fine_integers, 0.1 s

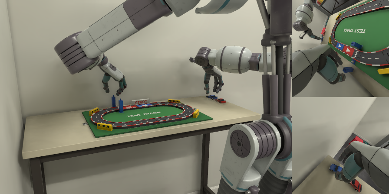R 720 -297 44, 9 1 -100, 21 -98 1, 45, tips 21 26 153, 30 91 155, 6 91 155. L 742 315 91, 45 1 -89, 33 93 18, 37, tips 21 -30 153, 30 -87 155, 6 -86 155. Base. Camera -653 627 418, 91 -33 -25, -34 -94 -1
71959,-29698,4420,31171,3267,1417,4501,2091,2550,15291,2959,9092,15479,580,9091,15452,74197,31478,9116,5051,26311,1337,3652,2093,-2967,15339,2977,-8680,15496,601,-8636,15498,0,0,0

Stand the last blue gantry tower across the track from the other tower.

71947,-29687,4358,31173,3267,1404,4521,2104,2526,15293,2958,9009,15511,583,9096,15448,74169,31450,7111,5055,26322,1336,3730,2107,-2939,15342,2973,-8659,15491,605,-8644,15495,12,2,0
